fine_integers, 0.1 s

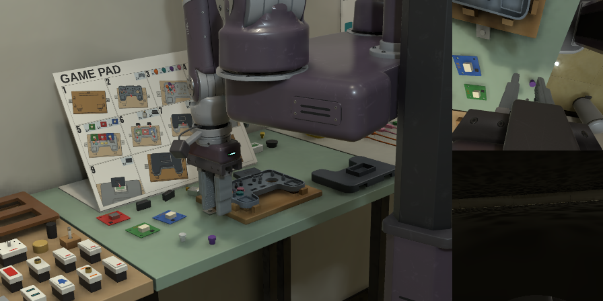R 553 -389 49, 26 -2 -97, -10 -100 0, 32. L 240 89 63, -1 -1 -100, -98 18 1, 30. Base. Camera -493 961 546, 60 -74 -32, -78 -62 -4
55331,-38887,4858,31026,-1556,4079,3183,23977,8942,6318,20072,-24032,20,2951,0,0,0

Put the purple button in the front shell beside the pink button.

55320,-38880,4883,31015,-1551,4086,3183,22924,11608,5261,19617,-24558,2,2951,6,-1,5
